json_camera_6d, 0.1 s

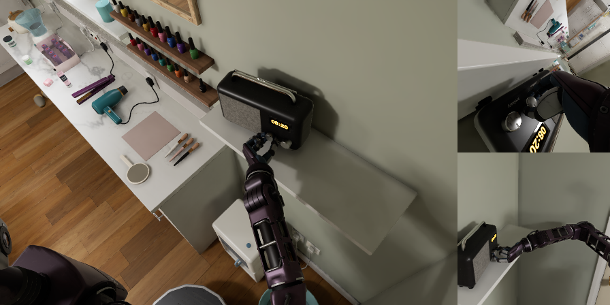R 107 -36 797, 57 -73 38, -71 -21 67, 19, tips 13 23 104, 20 53 105, 5 55 105, -8 35 47, -18 35 43. Camera 711, -14 -54 -83
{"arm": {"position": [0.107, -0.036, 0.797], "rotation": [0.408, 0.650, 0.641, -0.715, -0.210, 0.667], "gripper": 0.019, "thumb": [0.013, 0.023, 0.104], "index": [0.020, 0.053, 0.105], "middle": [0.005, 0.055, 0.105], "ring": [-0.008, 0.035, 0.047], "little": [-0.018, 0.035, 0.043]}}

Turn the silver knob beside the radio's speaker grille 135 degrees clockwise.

{"arm": {"position": [0.107, -0.037, 0.797], "rotation": [0.375, 0.639, 0.671, -0.732, -0.239, 0.637], "gripper": 0.004, "thumb": [0.014, 0.039, 0.099], "index": [0.019, 0.046, 0.103], "middle": [0.005, 0.045, 0.102], "ring": [-0.008, 0.035, 0.047], "little": [-0.018, 0.034, 0.043]}}
